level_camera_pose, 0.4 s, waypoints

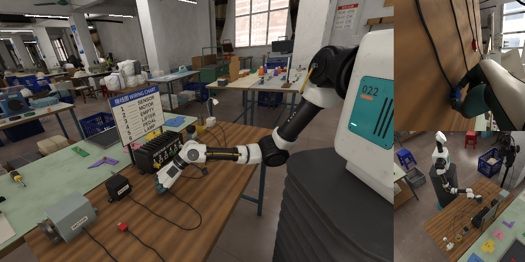R -202 550 589, -55 78 29, -47 0 -89, 7, tips 15 30 124, 16 59 125, 7 44 68, -10 40 60, -21 40 54. Base. Camera 563, -4 43 90, 100 9 0
R450637397445578529453500411007t500500500i500500500m500500500r500500500l500500500 B500500500

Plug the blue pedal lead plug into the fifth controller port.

R450633398445578529453500412000t502519494i503481493m500500497r500501497l500501497
